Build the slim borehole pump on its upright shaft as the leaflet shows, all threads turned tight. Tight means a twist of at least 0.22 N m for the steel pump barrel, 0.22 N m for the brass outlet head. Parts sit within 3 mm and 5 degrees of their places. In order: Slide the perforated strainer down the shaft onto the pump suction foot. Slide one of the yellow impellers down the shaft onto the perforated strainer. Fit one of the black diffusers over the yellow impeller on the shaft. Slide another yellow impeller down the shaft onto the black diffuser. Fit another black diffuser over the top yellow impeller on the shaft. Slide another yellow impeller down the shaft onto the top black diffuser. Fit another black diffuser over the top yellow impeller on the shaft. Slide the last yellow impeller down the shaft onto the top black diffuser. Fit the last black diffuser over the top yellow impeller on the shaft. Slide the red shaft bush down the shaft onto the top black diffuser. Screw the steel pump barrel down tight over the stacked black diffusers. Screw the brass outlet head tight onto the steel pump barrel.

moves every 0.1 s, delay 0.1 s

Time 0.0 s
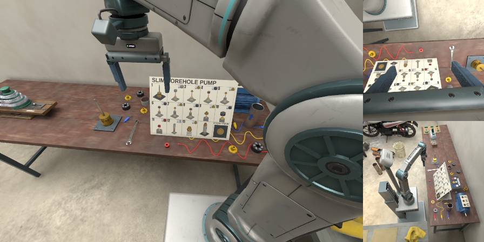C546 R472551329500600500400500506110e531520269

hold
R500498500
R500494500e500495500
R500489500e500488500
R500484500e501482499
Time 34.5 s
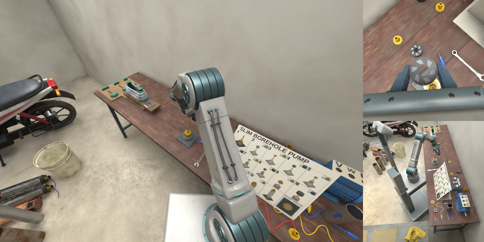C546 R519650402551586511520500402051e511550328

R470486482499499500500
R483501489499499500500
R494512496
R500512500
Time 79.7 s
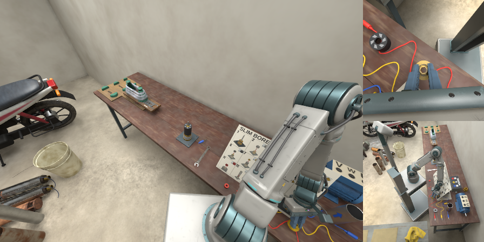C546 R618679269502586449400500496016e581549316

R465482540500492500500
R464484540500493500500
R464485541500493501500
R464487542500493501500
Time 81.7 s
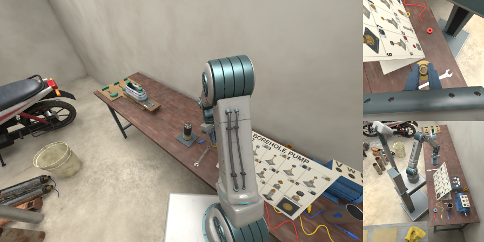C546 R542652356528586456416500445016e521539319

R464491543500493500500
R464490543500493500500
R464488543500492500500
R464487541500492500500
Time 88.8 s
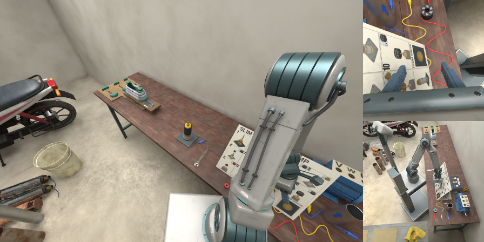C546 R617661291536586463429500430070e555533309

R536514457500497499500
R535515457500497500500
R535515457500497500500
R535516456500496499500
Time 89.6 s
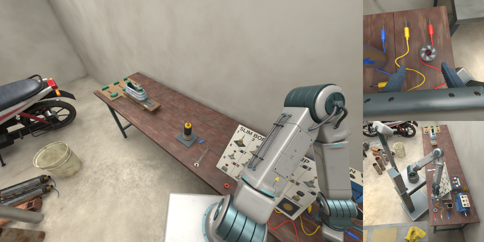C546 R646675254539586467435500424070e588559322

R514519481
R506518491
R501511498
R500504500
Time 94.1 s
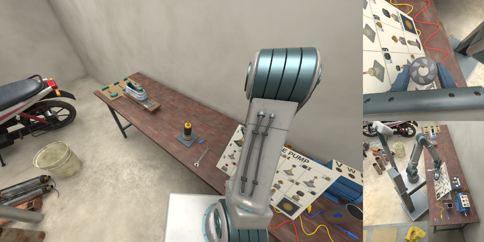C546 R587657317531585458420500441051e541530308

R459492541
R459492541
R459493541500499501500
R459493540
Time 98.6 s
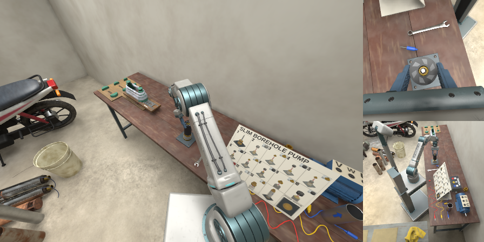C546 R508661394535586462427500432051e507569341

hold
hold
R500497501
R496487506
R491476510
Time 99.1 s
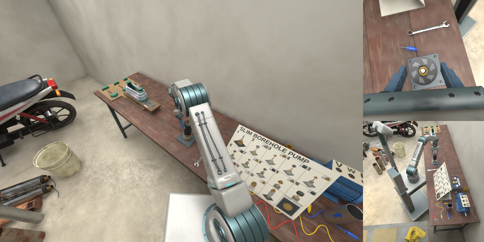C546 R508661394535586462427500432067e507569341

R491470507500502500500
R496471499500505500500
R510488481500508500500
R523507463500511500500
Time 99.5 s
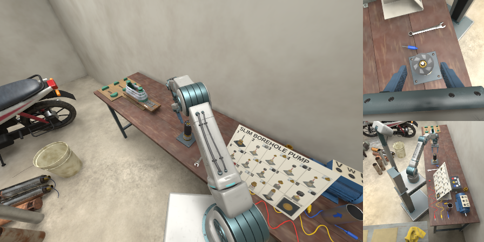C546 R505650396534586461424500435067e507567340

R530517453499514500500
R530516451500514500500
R530515452500514500500e512475483
R531514451500515500477e512478484
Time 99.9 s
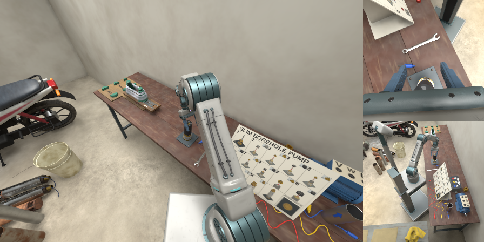C546 R516655380526586456414500449067e512555334

R531515452500515500500
R530515452500514500500
R530515452499514500500
R530516453499514500500
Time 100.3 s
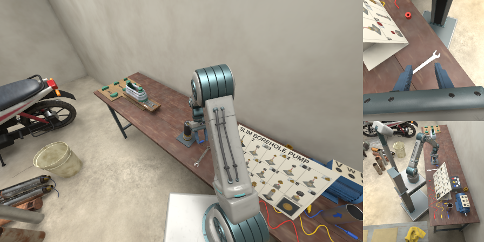C546 R528661360517586452405500468044e518547327

R530517453500514500500
R530517453500514500500
R530516453500514500500
R529516454500514500500
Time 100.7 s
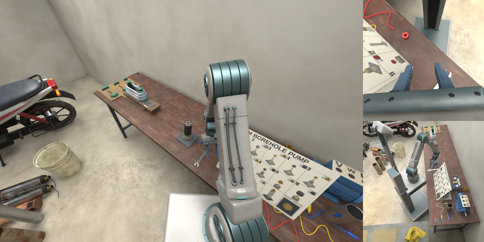C546 R541668340506586449401500488044e526543325

R529516454500514500500
R529516454500513500500
R525517460500511500500
R521519468500509500500
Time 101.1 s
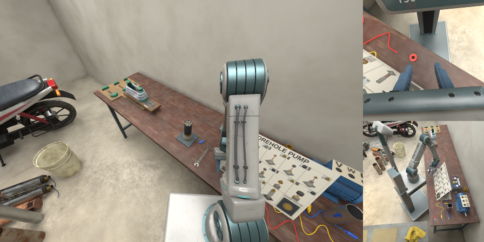C546 R553675321496586449400500507044e536543326

R513520481500506500500
R506519492
R501512498
hold
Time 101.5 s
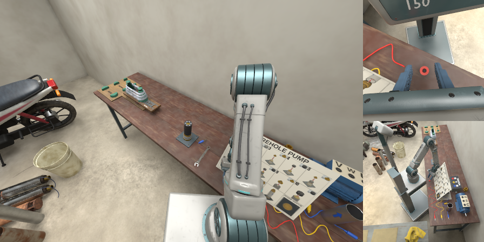C546 R559683312491586449401500517044e543548331

hold
hold
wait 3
R499500500
hold
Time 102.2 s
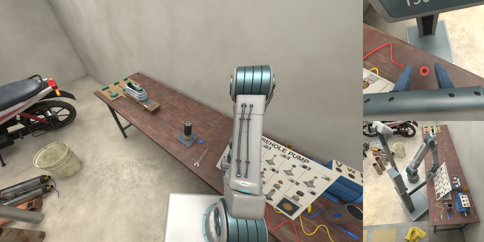C546 R559684312491586449401500516044e544549332

hold
hold
R500512501
R501523501
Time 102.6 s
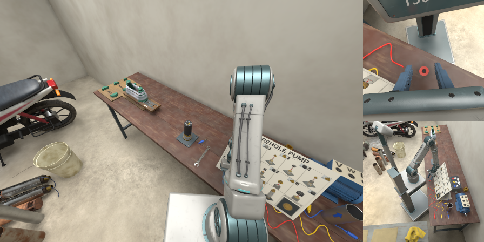C546 R559685312491586450401500516044e544549332

R501526501
R501521501
R500515500
R500509500
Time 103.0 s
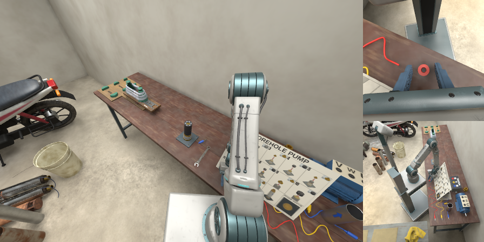C546 R559695312491586449401500516044e546557339

R500504500
hold
hold
R500500500500500500473
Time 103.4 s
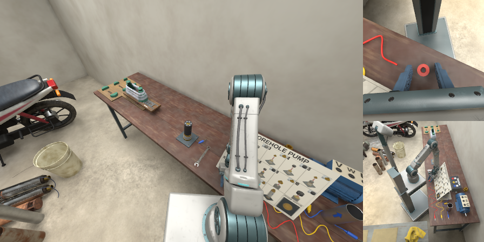C546 R559696312491586449401500516044e547559340

hold
hold
hold
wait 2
R500488500500500500490
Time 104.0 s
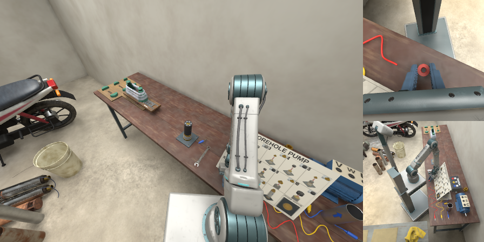C546 R559696312491586449401500516023e547559340

R499475502
R492466512e479472479
R485465523e473474479
R478469534499499500500e474480482
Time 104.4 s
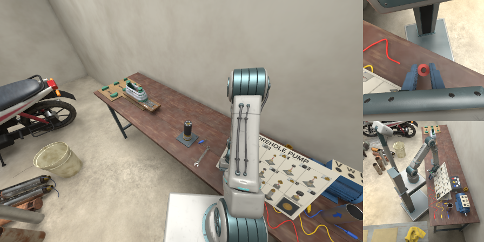C546 R557686315491586450401500516023e543552335

R475473539
R474476542500499500500
R473477543500498500500
R473478543500498500500
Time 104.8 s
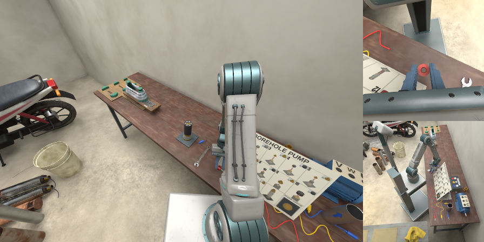C546 R547674331492586449401500515023e534545328

R473478543500498500500
R474478543
R473478542500498500500
R473479542500498501500
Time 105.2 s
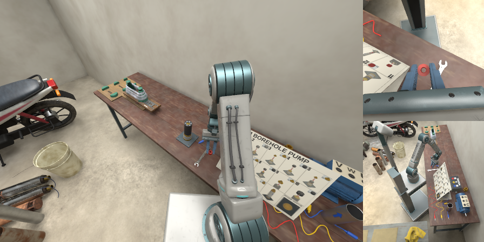C546 R536665349494586449401500512023e527544327

R473480543500498501500
R474480544500498500500
R473481544500498500500
R472482543500498500500
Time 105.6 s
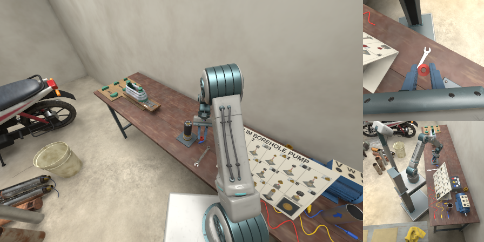C546 R523655369496586449400500509023e522549331

R472482543500498500500
R473480542500498500500
R475479540500498500500
R479485535500498501500
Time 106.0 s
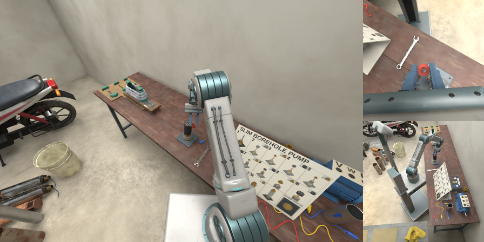C546 R513648384497586448400500506023e519556336

R483495528
R490507516
R497514506501500500500
R500511500
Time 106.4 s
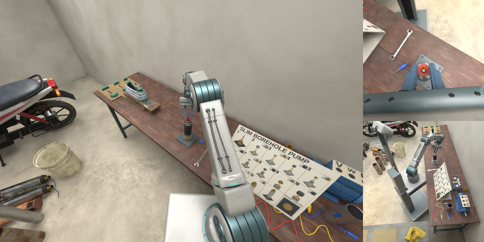C546 R507647394497585448400500505023e517565342

hold
R500500500
hold
hold
R501504500
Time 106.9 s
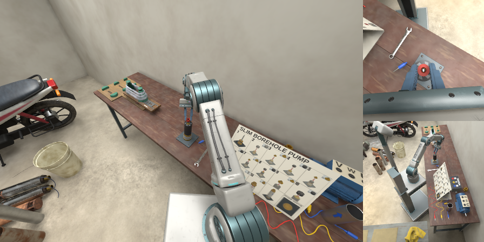C546 R507649394497586449400500505023e517566343

R501508500
R501509500
R500508500
R500508500
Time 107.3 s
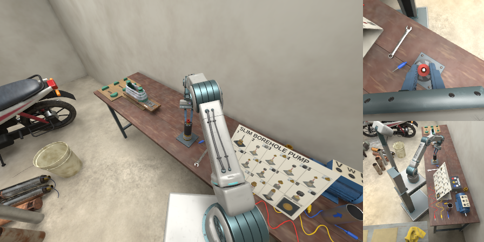C546 R507652394497586449400500505023e517567343

R500509500
R500509500
R500507500
R500504500
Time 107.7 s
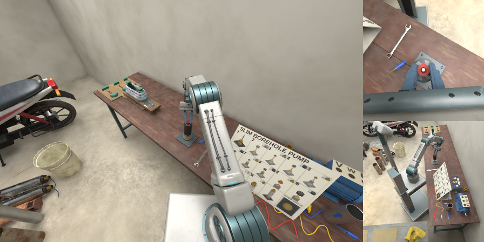C546 R507655394497586449400500505023e517569344

hold
hold
R500502500e496501500
R500501500500500500516
hold
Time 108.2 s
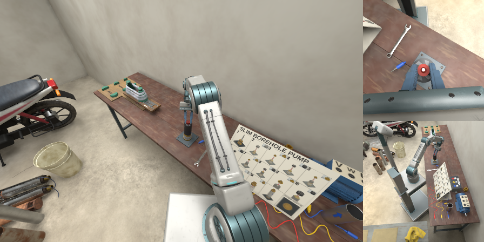C546 R507655394497586449400500505023e516569345

hold
R500499500
R500497501
R500488507
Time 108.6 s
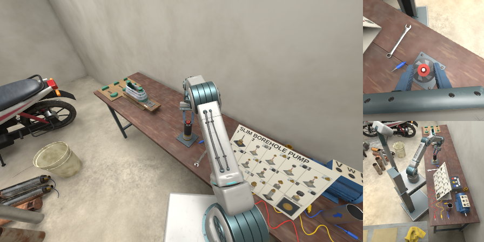C546 R507655394498586449400500505039e516569344

R503478511500499500500
R516475501502497500500
R531478485505494500500
R542483471506492500500
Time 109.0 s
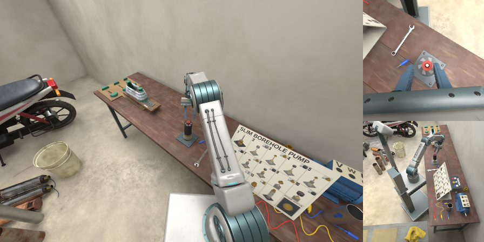C546 R513647394500587451400500500039e518563341

R544489464506491500540
R544493463505491500540
R544491462505491500530
R544489462505491500500
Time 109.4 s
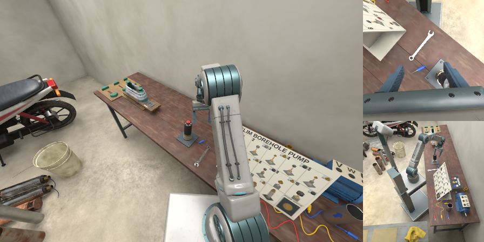C546 R529643381504591458401500489080e523549331

R544488463504491501500
R544487464503491501500
R545487464503491501500
R545487464503491500500
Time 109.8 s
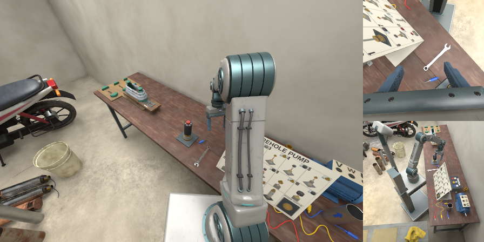C546 R547638366508593464403499476080e530536316

R545487465503491500500
R545487467503491501500
R547488468503491501500
R547489468502491501500
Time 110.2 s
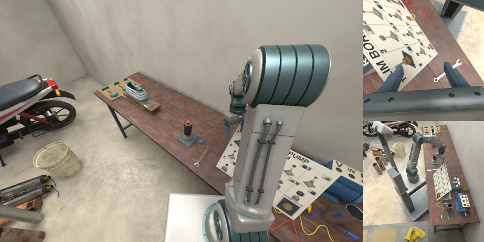C546 R566633352511595470407500464080e537528302

R548490468502491501500
R548490469502491501500
R549491470503492501500
R549492471502492501500
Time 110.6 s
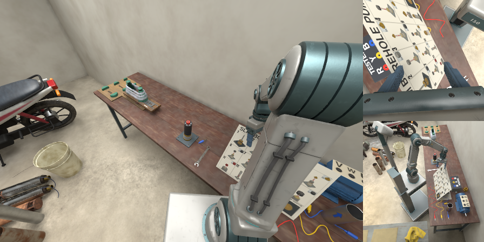C546 R589628338513596476413500451080e543523289

R549492471502492501500
R550493472502491501500
R550494471503491501500
R551495472503491501500
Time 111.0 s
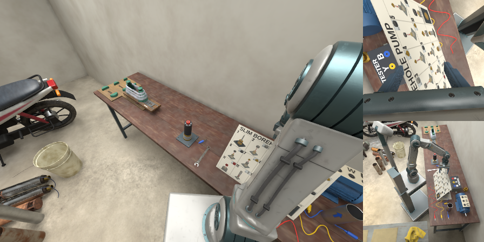C546 R607626327514597480419500442080e546522285

R551496472502492502500
R551497473502492502500
R551498473502491502500
R551500472502491501500
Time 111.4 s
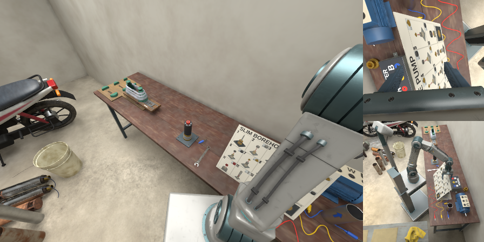C546 R631624314513598486427499431080e555524286

R550502472503491502500
R550506472503490502500
R549509472503490502500
R547514471502490503500e539517506
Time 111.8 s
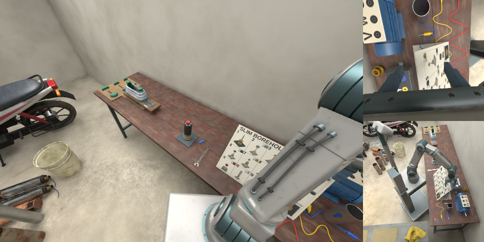C546 R649626304511599491436500423080e565527288

R544519470503490503500e542519503
R539527469503490504500
R534532468503490504500
R528538469503491504500
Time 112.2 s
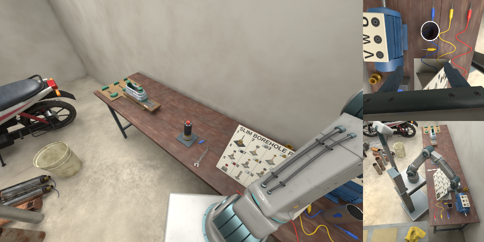C546 R666635291506600496447500415080e582535289

R523541471503491504500
R517540476502493503500
R512537482501495502500
R505530490501497501500
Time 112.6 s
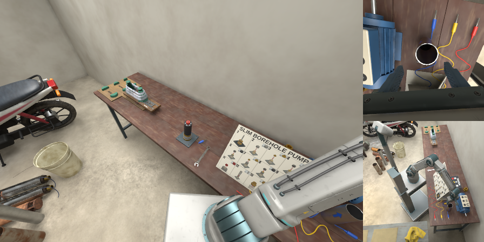C546 R675652280501600500457500410080e598545284

R502522496500498501500e512510491
R500512499500499500500
hold
hold
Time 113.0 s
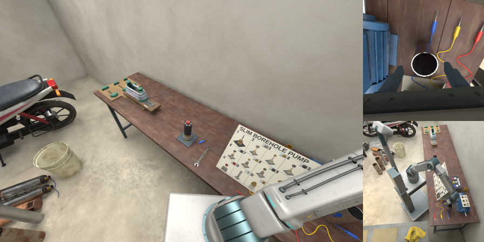C546 R676660278500600500460500408080e604550281

hold
R500511499
R499522499e509508496
R498526499e511510492
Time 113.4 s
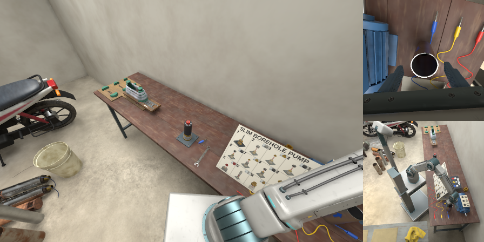C546 R676662278500600500460500408080e605551281

R499520499
R499514500
R500509501
R500505501
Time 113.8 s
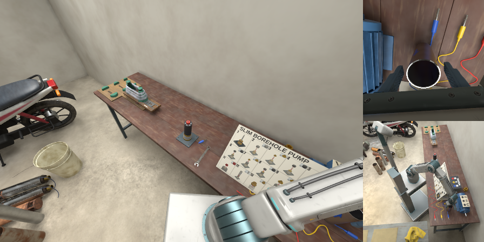C546 R676670278500600500460500409080e608554279

hold
R500500500
R500499500500500500460
R500500500500500500460
